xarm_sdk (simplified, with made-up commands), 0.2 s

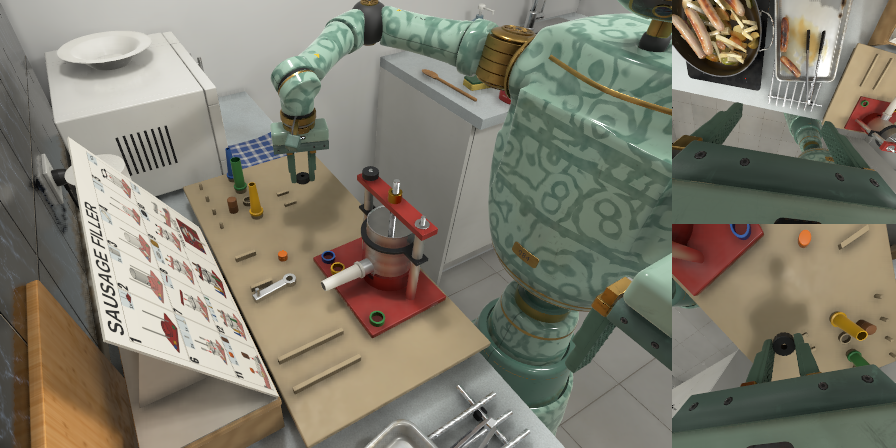R 436 -374 177, 0 0 -100, 95 -33 0, 28. L 477 324 412, 0 0 -100, 0 -100 0, 110. Base. Camera 741 336 730, -35 -65 -67, -88 48 -1
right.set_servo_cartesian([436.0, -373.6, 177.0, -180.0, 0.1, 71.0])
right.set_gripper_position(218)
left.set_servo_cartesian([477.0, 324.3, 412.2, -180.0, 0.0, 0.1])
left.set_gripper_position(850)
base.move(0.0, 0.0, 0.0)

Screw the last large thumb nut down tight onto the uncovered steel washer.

right.set_servo_cartesian([447.6, -320.4, 197.5, -180.0, 0.1, 88.0])
right.set_gripper_position(0)
left.set_servo_cartesian([476.5, 324.1, 412.5, -180.0, 0.0, 0.0])
base.move(0.0, 0.1, 0.0)
